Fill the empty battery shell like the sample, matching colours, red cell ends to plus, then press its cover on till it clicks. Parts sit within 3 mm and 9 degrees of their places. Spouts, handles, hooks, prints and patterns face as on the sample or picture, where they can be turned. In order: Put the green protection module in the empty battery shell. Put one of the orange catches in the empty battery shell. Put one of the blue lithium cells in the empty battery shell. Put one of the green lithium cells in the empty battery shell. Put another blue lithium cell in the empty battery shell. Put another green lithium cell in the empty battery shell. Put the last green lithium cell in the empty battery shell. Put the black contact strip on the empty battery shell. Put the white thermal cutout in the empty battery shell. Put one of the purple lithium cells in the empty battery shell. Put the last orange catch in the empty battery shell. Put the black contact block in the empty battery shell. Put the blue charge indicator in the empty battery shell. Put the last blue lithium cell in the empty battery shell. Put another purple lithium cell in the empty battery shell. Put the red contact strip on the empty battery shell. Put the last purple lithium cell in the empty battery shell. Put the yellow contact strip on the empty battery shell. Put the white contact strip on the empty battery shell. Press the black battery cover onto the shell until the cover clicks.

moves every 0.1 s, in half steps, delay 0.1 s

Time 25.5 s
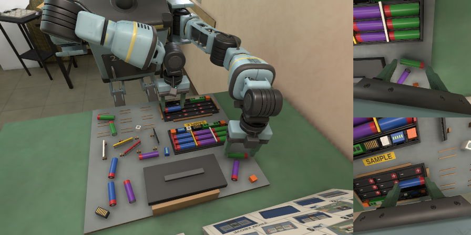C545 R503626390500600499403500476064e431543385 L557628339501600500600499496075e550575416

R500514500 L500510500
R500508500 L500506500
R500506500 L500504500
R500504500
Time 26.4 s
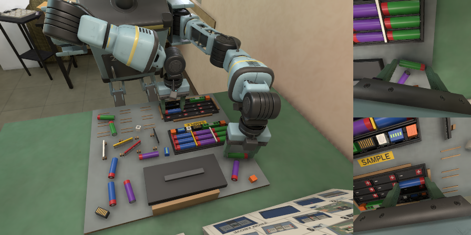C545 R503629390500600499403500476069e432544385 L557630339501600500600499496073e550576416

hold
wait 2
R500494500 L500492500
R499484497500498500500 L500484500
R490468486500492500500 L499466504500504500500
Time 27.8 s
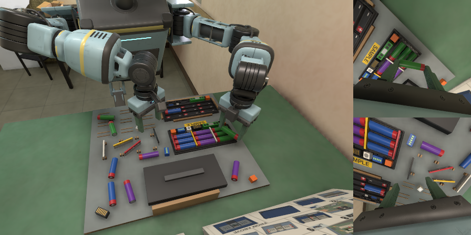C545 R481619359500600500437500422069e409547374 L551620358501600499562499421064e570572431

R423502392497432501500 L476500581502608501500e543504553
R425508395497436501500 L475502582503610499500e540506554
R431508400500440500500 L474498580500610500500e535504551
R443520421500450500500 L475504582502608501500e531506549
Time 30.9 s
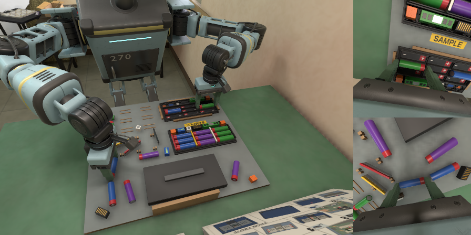C545 R457630327500600500503500400065e393561368 L538629401500600500403500475069e588578459

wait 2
R500494500 L500494500
R500484500 L501484503
R503466503500502500500 L507466511500504500500
R509454512500508500500 L515450524500512500506
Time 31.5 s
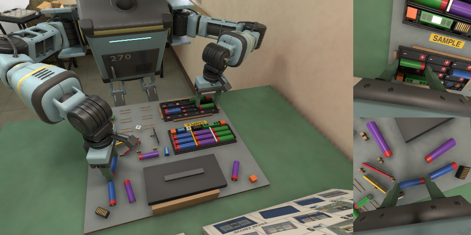C545 R457627327500600500503500400065e393561368 L538627401499600500403500475069e589578459

R529458533500522500500e514466507 L527442543500522500500
R547470559499536502500 L537446558500528500500
R566484583499552502500 L537462558500526500500
R579494600502566501500 L530482547500522500500
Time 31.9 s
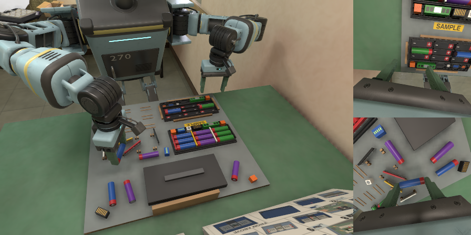C545 R464620335499600499483499401065e396554370 L545616411500600500400500492075e592574469

R585500606502572501500 L518494528500514500500
R585502608500574500500e567470521 L509498512
R587500609500574500500e573468528
R587500609501574498500e580472532
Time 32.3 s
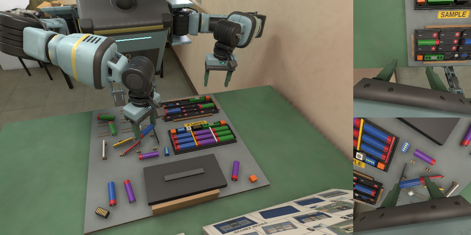C545 R483619358499600499436499423065e407549373 L548614416500600500400500500075e593573477

R584504606501570498500
R578510597500566500500
R562512577500552500500
R543514553502538501500
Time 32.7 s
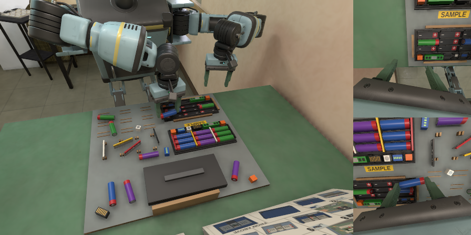C545 R500621380500600499407499463065e425544381 L548614416500600500400500500075e593573477

R520510526501520498500
R507504509501508498500
hold
hold
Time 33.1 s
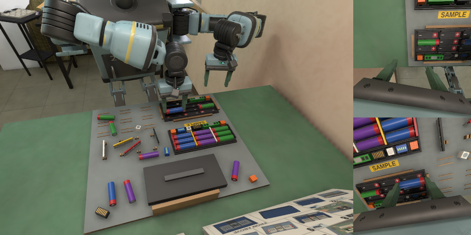C545 R504622385500600499403500476065e431544384 L548614416500600500400500500075e593573477

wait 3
R500510500
R500520500499500502500
R500524500
R500522500
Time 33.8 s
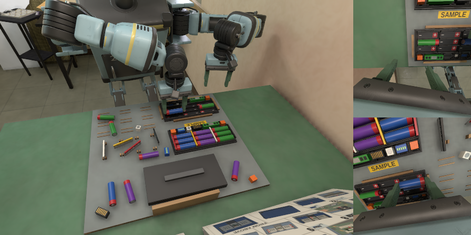C545 R504624385500600499403500476065e431545384 L548614416500600500400500500075e593573477

R500516500
R500512500
R500508500
R500504500
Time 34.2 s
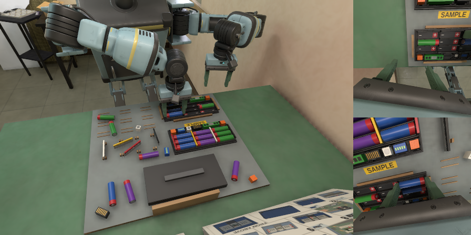C545 R504628385499600499403499476065e432547384 L548614416500600500400500500075e593573477

R500502500
hold
hold
R500502500500500500505
hold
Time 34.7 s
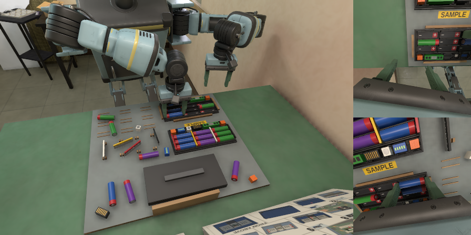C545 R504629385499600499403499476066e432547384 L548614416500600500400500500075e593573477

R500500500
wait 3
R500494500
R499486497
R490466486500498500500
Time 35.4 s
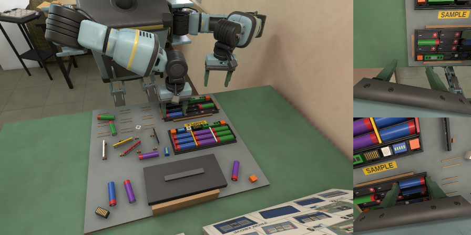C545 R504628385499600499403499476070e432547384 L548614416500600500400500500075e593573477

R478450471500496500460
R459442443500490500460 L498500499
R436446416500486500460 L494500498
R422462396500484500500e421490472 L477500492
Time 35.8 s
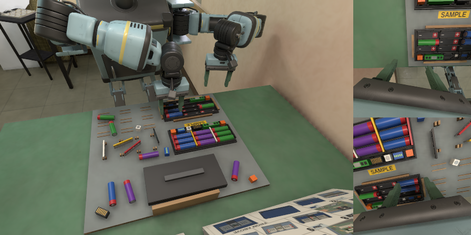C545 R500619378499600499404499472054e426543382 L548614416500600500400500500075e593573477

R415482387500482500500e423502473 L455500484500498500500e489492458
R411496384500480500500 L423500471500496500500e480490423
R411500384500482500500 L397500462500494500500e467490395
R412500382500482500500 L378500455500494500500e450486376
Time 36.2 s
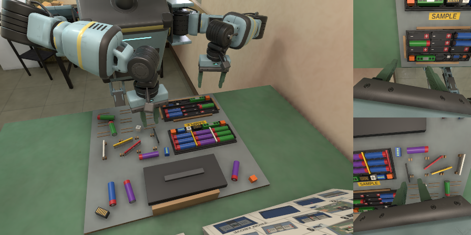C545 R482614355500600499409499460029e409543376 L538614413500600500400500498075e591572468

R411502384500482500500 L372500453500494500500
R416500388500482500500 L370500452500492500500
R422500396500482500500 L368500454500492500500
R437500419498486499500 L370500454500492500500e405484397
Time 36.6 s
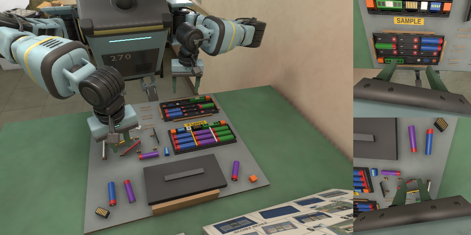C545 R463614331500600500415500448029e398549372 L512614403500600500400500493075e578570441

R457502442497490501500 L370500454499494502500
R478500471 L370500454497494501500
R495500490 L372502455498494499500
R501498498 L376508454500494500500e385494442
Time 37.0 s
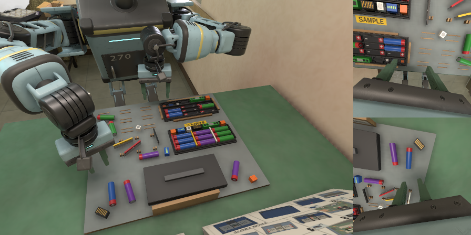C545 R453614318499600500419499442029e397553370 L484614393500600500401500488075e555567420

L384518457499494502500e391502455
L408526466497494501500e415510470
L438530476e439516481
Re500494500 L469518485e470508489
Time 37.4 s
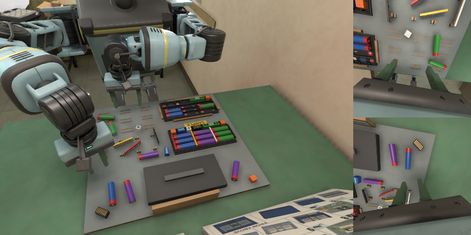C545 R453614318499600500419499442029e397554370 L459618385500600500401501483075e532568410

L489508494
hold
hold
hold
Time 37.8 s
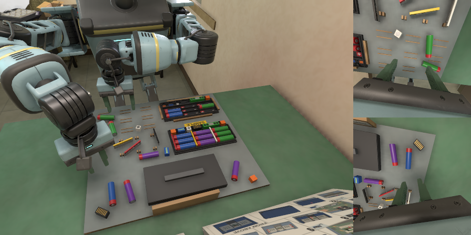C545 R453614318499600500419499442029e397553370 L455620383500600500401500483075e528569409

L500498500
hold
hold
hold
B500500495
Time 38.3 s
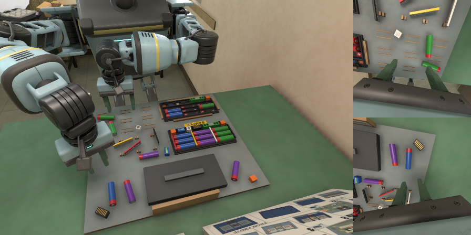C545 R453614318499600499419499442029e397553370 L455620383500600499401500483075e528569409

B501502481
B502504462
B503505449
B503505447
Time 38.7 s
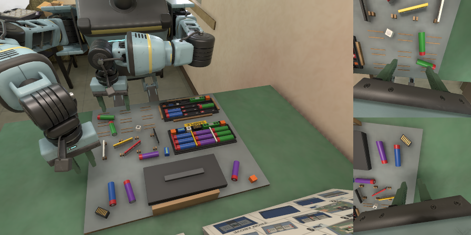C545 R441614317499600499415499448029e392553373 L449620382500600499400500490075e524569404

L500500500500498500500 B502504456
B501503472
hold
hold
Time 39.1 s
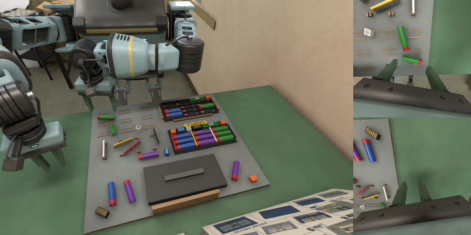C545 R423614319499600500409499458029e379553381 L438620382500600499400500501075e515569394

hold
hold
hold
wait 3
L498510500
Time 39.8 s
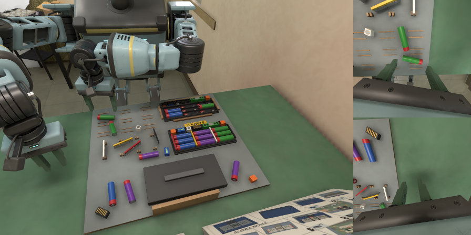C545 R424614319499600500409499458029e379553381 L439620382500600499400500501075e515569394

L498520502
L498528502
L498532500
L500530500
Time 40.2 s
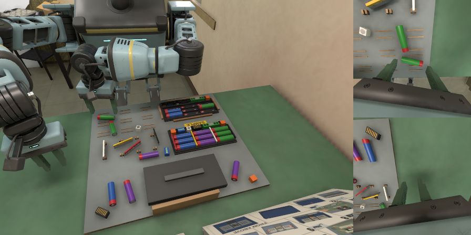C545 R424614319499600500409499458029e379553381 L438625382500600499400500501075e515571394

L500526500
L500518500
L500510500
L500504500
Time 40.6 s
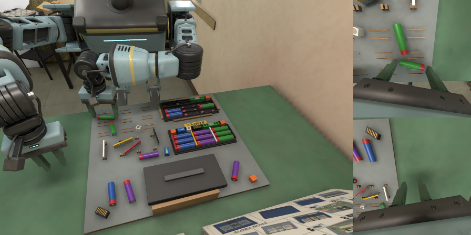C545 R424614319499600500409499458029e379553381 L438630382500600499400500501075e515574394

hold
L500500500500500500487
hold
hold
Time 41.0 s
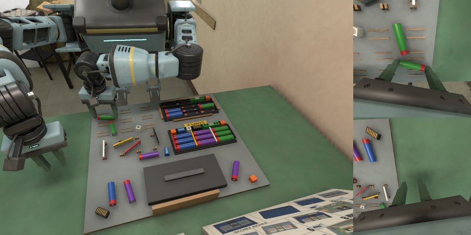C545 R424614319499600500409499458029e379553381 L438630382500600499400500501065e515575394

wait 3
L500494500
L500484500
L504466501
L514454504
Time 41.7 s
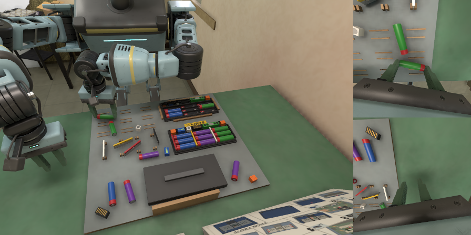C545 R424614319499600500409499458029e379553381 L438628382500600499400500501064e515574394

L541458510502498500500e542472504
L570470517502496500500
L600484522500492500500
L619496527500490500500
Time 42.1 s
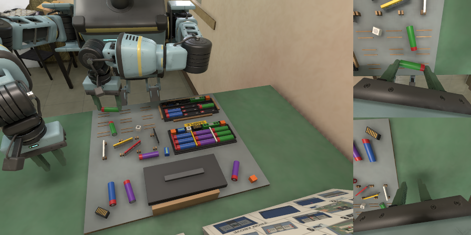C545 R424614319499600499409499458029e379553381 L446620384500600500400500499064e523569395

L629500530500490500500e626500538
L631500532500490500500
L631498532502490498500
L631498530502490498500
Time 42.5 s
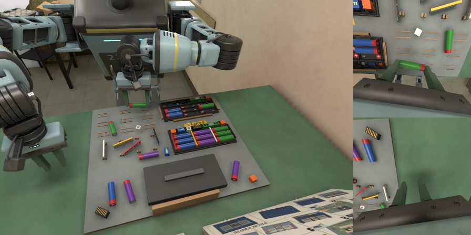C545 R424614319499600500409499458029e379553381 L473620390499600499400499492064e549570402

L633500531500490498500e614506586
L633500531500490500500e612506602
L633500531502490500500e600506613
L631502532502492498500e591508621
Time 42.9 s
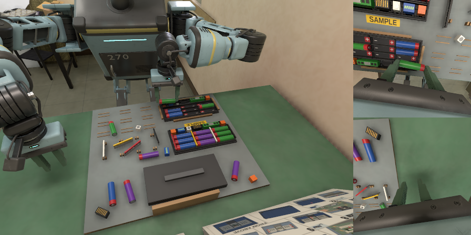C545 R424614319499600500409499458029e379553381 L501619397499600499401499484064e574571421

L627506532500492498500e574506625
L617510528500492500500
L592512520500492500500
L565514514500494498500
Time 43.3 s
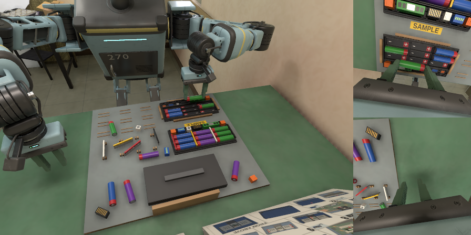C545 R424614319499600500409499458029e379553381 L528620403499600500402499478064e591573448

L533510507
L512506502
L502502500
hold
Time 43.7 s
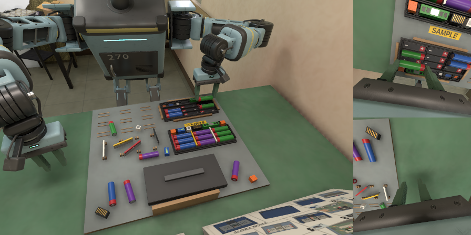C545 R424614319499600500409499458029e379553381 L537623405500600500403500476064e594574457

hold
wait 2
L500504502500498500500
L501508504
L501514504
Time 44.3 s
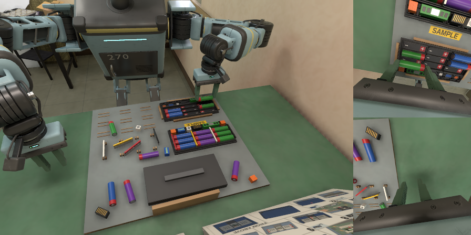C545 R424614319499600500409499458029e379553381 L537623405500600500403500475064e594575457

L502518502
L500520500
L500518500
L500514500
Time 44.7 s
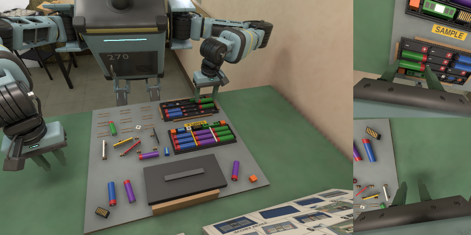C545 R424614319499600500409499458029e379553381 L537626406500600500403500475064e594576458

L500510500
L500506500
L500504500
hold
